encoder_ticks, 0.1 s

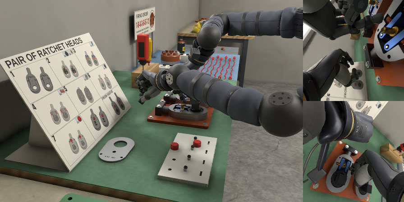R joints 83 41 -88 113 59 -95 99, 507 -157 55, -18 8 -98, 87 -46 -19, 0, tips 22 44 80, 18 48 125, 6 44 74, -10 41 66, -22 39 59. L joints 66 5 -74 68 62 -26 -46, 664 -171 60, 68 -25 -69, 10 96 -26, 5, tips 18 -33 106, 18 -62 108, 7 -44 74, -10 -40 66, -22 -39 59. Torso joints 680. Base. Camera 681 778 422, -6 -93 -37, -100 6 0
2995,2516,1047,3339,2718,971,3170,0,22,44,80,18,48,125,6,44,74,-10,41,66,-22,39,59,2803,2106,1203,2818,2752,1753,1521,5,18,-33,106,18,-62,108,7,-44,74,-10,-40,66,-22,-39,59,680,0,0,2048

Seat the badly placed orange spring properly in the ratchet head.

2997,2510,1015,3382,2643,950,3213,0,22,44,80,17,48,125,6,44,74,-10,40,67,-22,39,59,2802,2106,1203,2817,2753,1754,1520,5,18,-32,107,18,-62,108,7,-44,74,-10,-40,66,-22,-39,59,681,0,0,2048
